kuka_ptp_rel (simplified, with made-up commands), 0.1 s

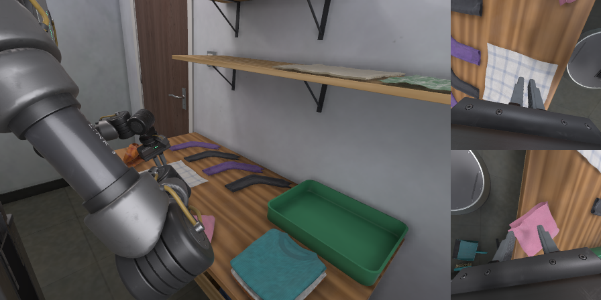R joints 30 30 -81 109 -31 -62 -10, 366 -89 58, 35 23 -91, 73 54 42, 47. L joints -6 4 -12 117 -29 -93 -37, 402 177 116, 32 0 -95, -93 -20 -31, 10. Torso joints 935. Base. Camera 183 -663 585, 47 78 -41, 87 -49 5

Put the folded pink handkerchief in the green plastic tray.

R: PTP_REL {A1 0.34, A2 0.46, A3 -5.46, A4 0.53, A5 12.89, A6 -0.33, A7 -5.64}
